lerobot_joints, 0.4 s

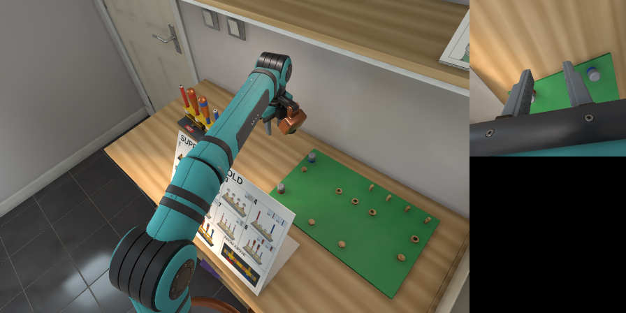R joints -23 11 81 0 88 120, 717 283 163, 0 0 -100, 99 -11 0, 38. Base. Camera 269 -177 833, 32 54 -78, 76 -64 -13
{"j1.pos": -23.3, "j2.pos": 11.4, "j3.pos": 80.6, "j4.pos": 0.1, "j5.pos": 87.8, "j6.pos": 119.6, "grip.pos": 35, "forward.pos": 0.0, "left.pos": 0.0, "turn_left.pos": 0.0}

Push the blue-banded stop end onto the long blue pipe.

{"j1.pos": -16.5, "j2.pos": 13.8, "j3.pos": 80.9, "j4.pos": 0.1, "j5.pos": 85.1, "j6.pos": 113.2, "grip.pos": 35, "forward.pos": 0.0, "left.pos": 0.0, "turn_left.pos": 0.0}
